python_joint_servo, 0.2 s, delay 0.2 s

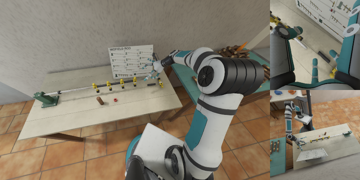R joints -24 31 93 49 55 65, 562 388 987, -9 63 -77, 31 -72 -62, 99, tips 0 -62 146, 111 -36 131, 32 45 147, -32 45 147, -113 -37 129. Torso joints 630. Base. Camera 4 222 1563, 48 26 -84, 48 -88 0
arm.servo_j([-0.410, 0.543, 1.629, 0.848, 0.960, 1.131])
arm.gripper.move(0.099)
arm.move_thumb(0.000, -0.062, 0.146)
arm.move_index(0.111, -0.036, 0.131)
arm.move_middle(0.032, 0.045, 0.147)
arm.move_ring(-0.032, 0.045, 0.147)
arm.move_little(-0.113, -0.037, 0.129)
torso.move(0.630)
base.move(0.000, 0.000, 0.000)

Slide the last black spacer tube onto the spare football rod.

arm.servo_j([-0.390, 0.616, 1.564, 0.795, 1.046, 1.074])
arm.gripper.move(0.069)
arm.move_thumb(0.000, -0.048, 0.146)
arm.move_index(0.112, -0.036, 0.130)
arm.move_middle(0.023, 0.032, 0.147)
arm.move_ring(-0.023, 0.032, 0.147)
arm.move_little(-0.113, -0.037, 0.130)
